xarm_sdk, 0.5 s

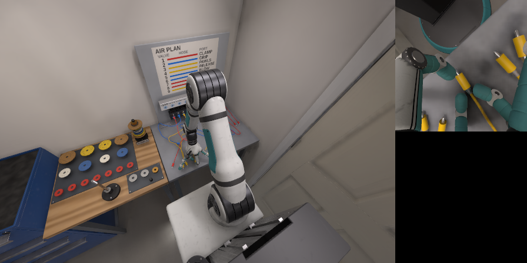R 385 -24 15, -39 6 -92, 91 -14 -40, 33, tips 0 -24 133, 113 -36 129, 15 20 132, -14 20 133, -111 -36 131. Base. Camera 11 152 820, 57 -29 -77, -45 -89 0
arm.set_servo_cartesian([384.6, -24.3, 14.9, -156.6, 0.1, 81.4])
arm.set_gripper_position(178)
arm.move_thumb(0.0, -24.3, 132.6)
arm.move_index(112.5, -36.5, 129.2)
arm.move_middle(14.7, 20.0, 132.4)
arm.move_ring(-14.4, 20.1, 133.1)
arm.move_little(-111.4, -36.4, 130.6)
base.move(0.0, 0.0, 0.0)

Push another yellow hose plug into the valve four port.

arm.set_servo_cartesian([385.0, -24.4, 8.4, -156.6, 0.1, 80.9])
arm.set_gripper_position(167)
arm.move_thumb(0.0, -23.4, 132.5)
arm.move_index(113.2, -36.8, 129.5)
arm.move_middle(13.8, 18.5, 132.3)
arm.move_ring(-13.1, 18.0, 132.7)
arm.move_little(-113.2, -37.1, 129.4)
base.move(0.1, 0.0, 0.0)
